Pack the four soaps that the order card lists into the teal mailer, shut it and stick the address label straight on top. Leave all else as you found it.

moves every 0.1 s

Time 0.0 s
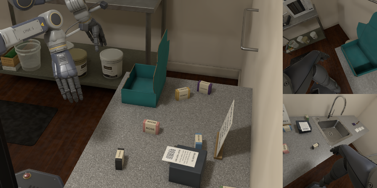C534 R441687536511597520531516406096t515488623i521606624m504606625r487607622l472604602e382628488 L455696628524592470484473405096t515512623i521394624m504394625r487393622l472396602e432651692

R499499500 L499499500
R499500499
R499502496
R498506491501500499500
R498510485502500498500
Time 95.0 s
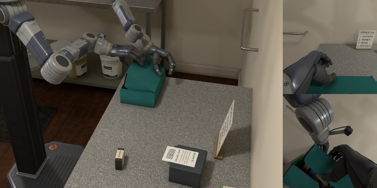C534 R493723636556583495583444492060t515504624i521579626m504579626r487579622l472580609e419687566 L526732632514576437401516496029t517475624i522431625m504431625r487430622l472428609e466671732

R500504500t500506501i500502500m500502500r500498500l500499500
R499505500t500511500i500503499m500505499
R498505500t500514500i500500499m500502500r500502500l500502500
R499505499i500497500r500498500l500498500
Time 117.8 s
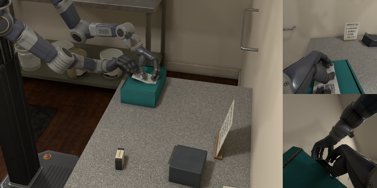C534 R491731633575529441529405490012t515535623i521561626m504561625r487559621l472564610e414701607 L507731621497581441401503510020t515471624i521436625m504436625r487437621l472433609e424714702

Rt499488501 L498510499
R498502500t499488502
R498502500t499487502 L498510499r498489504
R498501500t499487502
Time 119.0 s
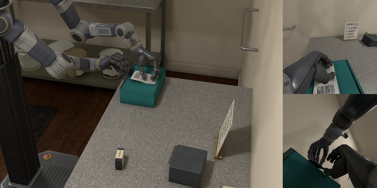C534 R483728634578530445530405490023t514523625i521561626m504562625r487563621l472564610e414703600 L506731622496581442400502510020t515471624i521436625m504436625r487437621l472433609e424714702

R501496480504490502500t500508499e503502454 L500509499r497484505
R506496472506487503500t501508500e499503443
R506495469507484503500t501506500e494500438 L500510499r497484504
R505495468507484503500e491494438
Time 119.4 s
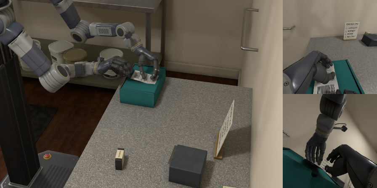C534 R485726623586538466537408489015t515531625i521561626m504562625r487563621l472564610e413703576 L506731622495581442401502510020t515471624i521436625m504436625r487437621l472433609e424714702

R505494469507484503500
R506495471506485503500 Lr497482504
R505497473505487503500
R504503479504490502500 L500509499r497482504
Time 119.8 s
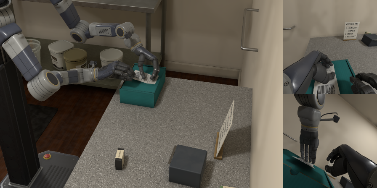C534 R487725611589544489543410490014t515532625i521561626m504562625r487563621l472564610e409697553 L506731622496581442401502510020t515471624i521436625m504436625r488437621l472433609e424714702

R503509486503494502500
R502514493502497501500 Lr497481504
R502516497
R501516499
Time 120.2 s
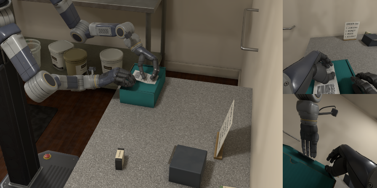C534 R488731609589545494544411489014t515532625i521561626m504562625r487563621l472564610e407696549 L506731622495581442401501510020t515471624i521436625m504436625r488436621l472433609e424714702

R501514500 Lr497481504
R501509500 Lr497480504
R502506499t500494501
Rt500491502
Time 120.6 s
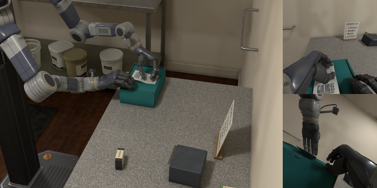C534 R487733609589545494544411489007t515539623i521561626m504562625r487563621l472564610e407697551 L506731622495581442401502510020t515471624i521436625m504436625r487435621l472433609e424714702

Rt499490502
Rt499488502 L500509499
Rt499487502 L492508499
Rt499486502 L483507500
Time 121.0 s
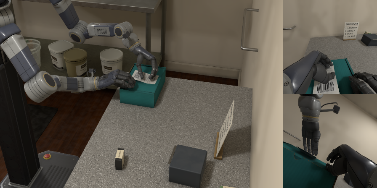C534 R488733609589545494545411489009t515538623i521561626m504562625r487563621l472564610e406697550 L503730622496581442401502510020t515471624i521436625m504436625r487427623l472433609e423715702

Rt499485502 L478507501r498487503
Rt500484502 L477509503r498496501
Rt500483502 L477509504r498506500
L476509505r498513500
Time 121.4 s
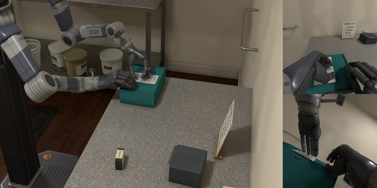C534 R488733609589546494545411489010t516536623i521561626m504562625r487563621l472564610e407697550 L495730624497581442401504510020t515471624i521436625m504436625r488409625l472433609e412718700

Rt499482503 L476508505r498517500
Rt499481503 L477509507r498521499
Rt499481503 L487509515r498522498
Rt499480503 L501508521r498519497
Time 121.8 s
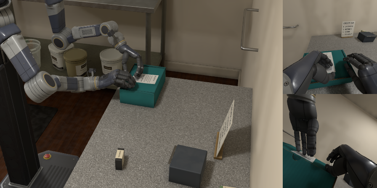C534 R488733609589545494545411489011t516535623i521561626m504562625r487563621l472564610e407697550 L488731628497581441401504511020t515471624i521436625m504436625r488423624l472433609e401721697

L514507514r498515498
Rt498479502 L523506502r498509499
Rt497479502 L527505496r498502500e534492514
Rt497478502 L528503494r499498501e534490512
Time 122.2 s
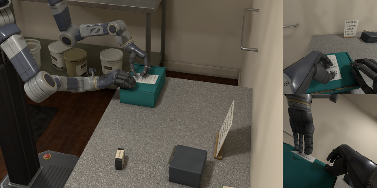C534 R488732609589545494544411489012t516535624i521561626m504562625r487563621l472564610e407697550 L497732629495581442401501511020t515471624i521436625m504436625r487446618l473435609e410719701

L527503493r499495502
Rt498477502 L527502493r499493503l499498500
L527502493r498492504
Rt498476502 L525502491r498490504l499497500
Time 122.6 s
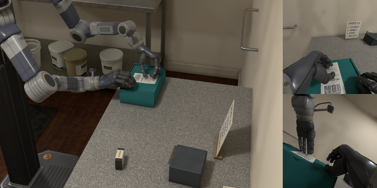C534 R488732609589545494544411489012t515534624i521561626m504562625r487563621l472564610e407697550 L509731626494581442401500511020t515471624i521436625m504436625r487445619l473434609e424714703

L513502483r498489504
Rt497475502 L500503475r499487505
L493504470r500487504l501500500
Rt498475502 L490505471r499485504l500501500
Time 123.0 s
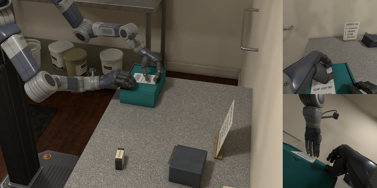C534 R488732609589545494544411489012t515534624i521561626m504562625r487563621l472564610e407697550 L509730616495581442401501510020t515471624i521436625m504436625r487437621l472432609e429712700

L483505484r500486503l500501500
L475506498e481509502
Rt499475502 L471508504
L471508505r499500501
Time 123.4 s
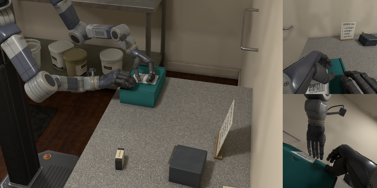C534 R488732609589545494544411489012t515534624i521561626m504562625r487563621l472564610e407697550 L500730616496581442401503510020t515471624i521436625m504436625r489420624l472433609e423715700

L471508506r499503501
L471508507r499507500
L471508507r498512499
L473507506r497515499
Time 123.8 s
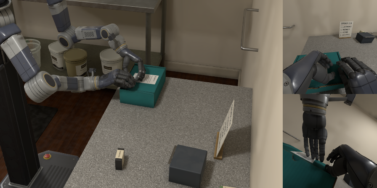C534 R488732609589545494544411489013t516534624i521561626m504562625r487563621l472564610e407697550 L488731619496581441401503510020t515471624i521436625m504436625r489421624l472433609e409720698

Rt498476502 L483507503r497514498
L493507501r497515498
Lr498513498
Lr499513497
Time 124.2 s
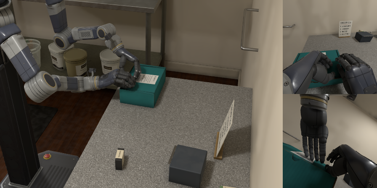C534 R488732609589545494544411489013t516534624i521561626m504562625r487563621l472564610e407697550 L485731620496581442401502510020t515471624i521436625m504436625r487433622l472433609e404721697

R501506500t498472501i500505500m500504500r500504500l500504500 L499504500t500505500i500495500m500495500r499507498l500495500
R501494500t498462499i500513500m500513500r500510500l501510500e504495497 L499490500t500513500i500486500m500487500r499498499l500487500
R499480498t499455497i500517500m500516501r500516500l500513500e504489490 L500474502t500514500i500486500m500486500r498492501l500486500
R490472491t499461496m500513500r500511500l500513500 L501465514r501489501l501492500
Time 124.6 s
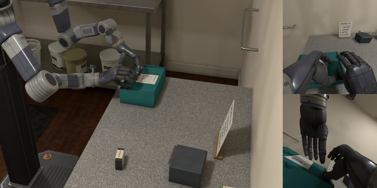C534 R488726608589546494545411489055t516506624i521576626m504575626r487575621l473576610e408694548 L486724621494581442401500510045t515483624i521423625m504423625r486432621l472420609e408720698

R481470482t500474496r500507500 L499465528r501491501l501497500
R475474473t499490497 L499471538r501493501
R472481468t500513502 L499478543500500501500r500493500e500498511
R472485468t500522504 L501482545
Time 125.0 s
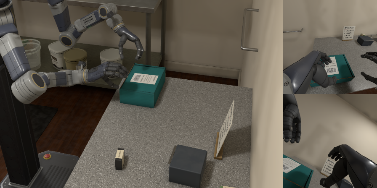C534 R477716596589545494545411489068t515496623i521579626m504580625r487579621l472581610e400687535 L486712638494581442400500510050t515486624i521421625m504421625r487422621l473418609e409719701

R475487470t501521503e482476474 L502483545
R480489476t500513501e486478479 L502482544
R485492483e489484485 L501483541500500501500
R491496491 L500487533
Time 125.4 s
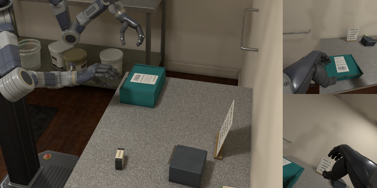C534 R469712586589545494545411489051t515513625i521579626m504580625r487579621l472581610e393678525 L487705656493581441400499510050t515486624i521421625m504421625r487420621l473418609e410718706

L500490524
L500495513
hold
hold
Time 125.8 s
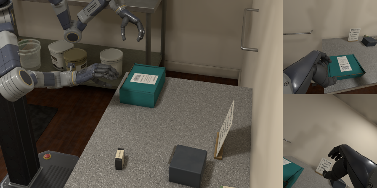C534 R469712586589545494545411489051t515514625i521579626m504580625r487579621l472581610e393677525 L487703661493581442401499510050t515486624i521421625m504421625r487420621l473418609e412717709

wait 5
L499500500
hold
hold
R499500501
hold
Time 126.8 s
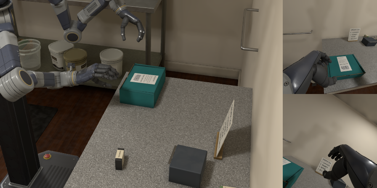C534 R469712586589545494545411489051t515514625i521579626m504580625r487579621l472581610e393677525 L487703661493581442401498510050t515486624i521421625m504421625r487420621l473418609e412717708

hold
hold
hold
hold
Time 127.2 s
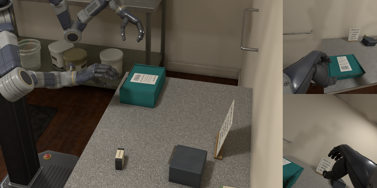C534 R469712586589545494545411489051t515514625i521579626m504580625r487579621l472581610e393678525 L487703661493581442401498510050t515486624i521421625m504421625r487420621l473418609e412717708

hold
hold
hold
hold
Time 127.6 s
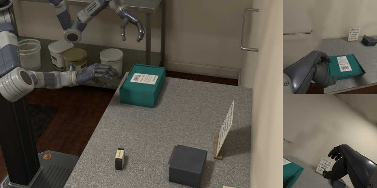C534 R469712586589545494545411489051t515514625i521579626m504580625r487579621l472581610e393678525 L487703661493581442401498510050t515486624i521421625m504421625r487420621l473418609e411717709

done
